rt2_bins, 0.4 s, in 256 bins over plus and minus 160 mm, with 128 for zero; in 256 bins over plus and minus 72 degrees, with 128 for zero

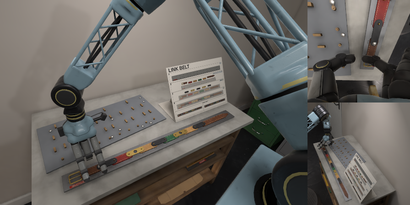R 629 190 68, -6 1 -100, -99 15 6, 16, tips 0 -21 158, 30 125 157, 0 19 160, -30 123 159. Camera 161 298 633, 57 -57 -59, -67 -74 6

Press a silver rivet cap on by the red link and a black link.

0 209 149 134 128 128 128 228 128 128 128 128 128 128 128 128 128 128 128 128
